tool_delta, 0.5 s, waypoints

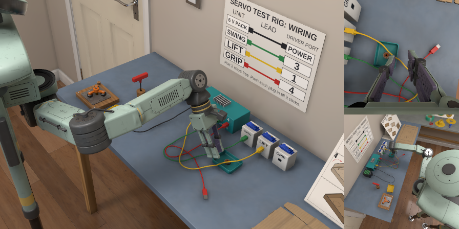R 148 924 985, 33 89 -30, -63 -2 -77, 28. Base. Camera 1013, 0 62 78, 100 0 0

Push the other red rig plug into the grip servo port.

R497550507464517552500
